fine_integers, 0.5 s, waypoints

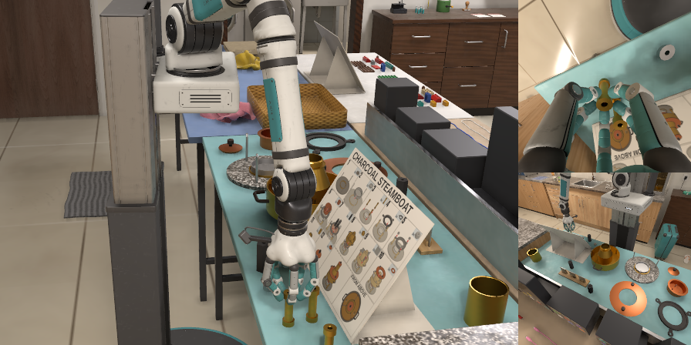R 259 -446 80, 0 1 -100, 95 32 0, 27, tips 0 -22 147, 21 -6 147, 13 18 147, -13 17 147, -20 -7 147. Base. Camera 104 -1597 847, 7 92 -39, 100 -7 2
25931,-44592,8002,-18279,-25524,-91,2727,0,-2176,14707,2102,-649,14690,1287,1765,14697,-1278,1705,14715,-1959,-670,14733,0,0,0

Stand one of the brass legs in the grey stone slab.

25902,-44574,8025,-18415,-25486,65,503,0,-1005,14260,603,-213,14059,351,540,14062,-300,398,13994,-367,-77,14017,40,-23,0
